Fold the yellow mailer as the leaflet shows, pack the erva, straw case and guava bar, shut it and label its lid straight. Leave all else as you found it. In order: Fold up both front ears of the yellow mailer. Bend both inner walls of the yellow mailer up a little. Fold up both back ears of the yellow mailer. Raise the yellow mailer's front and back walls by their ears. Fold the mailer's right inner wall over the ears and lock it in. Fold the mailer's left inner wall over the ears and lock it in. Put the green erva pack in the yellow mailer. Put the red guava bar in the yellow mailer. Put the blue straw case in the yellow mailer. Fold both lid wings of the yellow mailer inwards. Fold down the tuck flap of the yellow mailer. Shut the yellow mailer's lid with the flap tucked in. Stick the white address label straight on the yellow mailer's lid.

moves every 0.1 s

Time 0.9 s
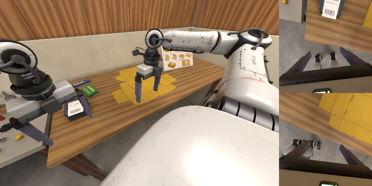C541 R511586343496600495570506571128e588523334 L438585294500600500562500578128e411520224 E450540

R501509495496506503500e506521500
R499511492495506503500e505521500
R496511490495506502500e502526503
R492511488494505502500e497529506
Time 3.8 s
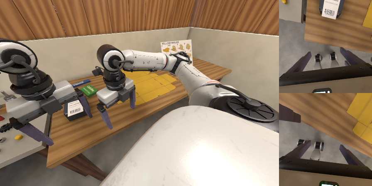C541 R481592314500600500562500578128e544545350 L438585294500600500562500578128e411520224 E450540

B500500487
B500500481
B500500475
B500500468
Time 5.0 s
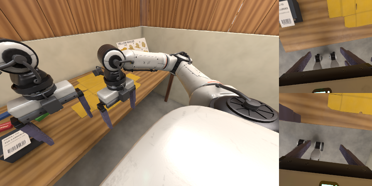C541 R482592314500600500562500578128e541545350 L438585295500600500562500578128e411520222 E450540

B500500426
R501500500 B500500424
B500500422
B500500419
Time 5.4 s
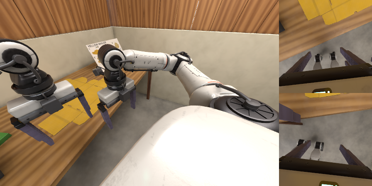C541 R482592314500600500562500578128e541545350 L438585295500600500562500578128e411520221 E450540

B500500417
L501500500 B500500417
B500500417
B500500417
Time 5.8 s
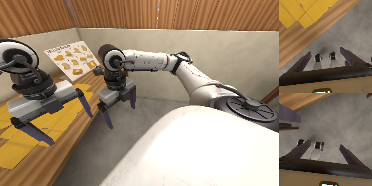C541 R482592314500600500562500578128e545545350 L438585295500600500562500578128e411520225 E450540

B500500417
B500500418
B500500420
B500500422
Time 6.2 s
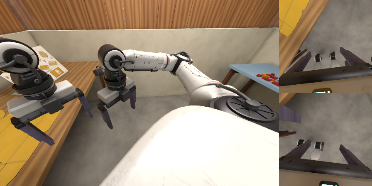C541 R482592314500600500562500578128e541545350 L438585295500600500562500578128e411520222 E450540

B500500424
B500500427
B500500430
B500500434
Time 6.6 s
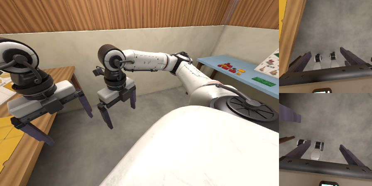C541 R482592314500600500562500578128e541545350 L438585295500600500562500578128e411520222 E450540

B500500439
L499500500 B500500443
R499500500 B500500448
B500500453
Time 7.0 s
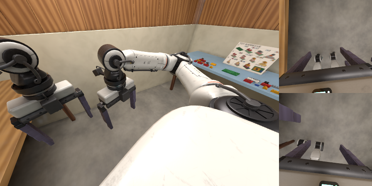C541 R482592314500600500562500578128e542545350 L438585295500600500562500578128e411520223 E450540

B500500458
B500500464
B500500470
B500500476
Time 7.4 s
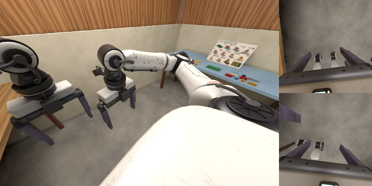C541 R482592314500600500562500578128e543545350 L438585295500600500562500578128e411520224 E450540

R499500499 L500500499 B500500482
L499500499 B500500489
hold
B501500502
